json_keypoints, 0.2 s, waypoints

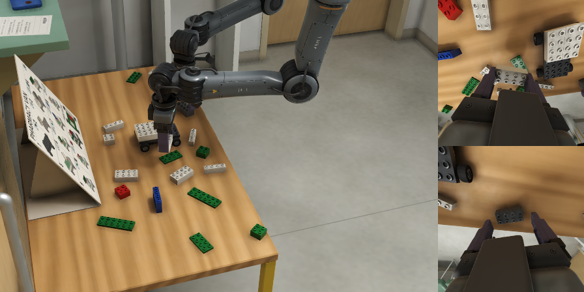R 305 -139 47, 0 -1 -100, 32 -95 1, 84. L 429 111 88, 0 1 -100, -41 -91 -1, 62. Base. Camera 751 1492 1183, -26 -74 -62, -95 31 3
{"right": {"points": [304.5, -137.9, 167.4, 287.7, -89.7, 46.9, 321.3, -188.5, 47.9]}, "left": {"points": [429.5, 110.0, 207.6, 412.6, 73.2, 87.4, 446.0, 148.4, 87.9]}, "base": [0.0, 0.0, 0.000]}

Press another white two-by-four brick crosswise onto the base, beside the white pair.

{"right": {"points": [303.2, -136.1, 166.0, 288.2, -86.5, 45.9, 319.4, -186.0, 46.2]}, "left": {"points": [419.2, 51.9, 206.6, 412.1, 17.8, 86.5, 426.1, 86.4, 86.6]}, "base": [0.0, 0.2, 0.000]}
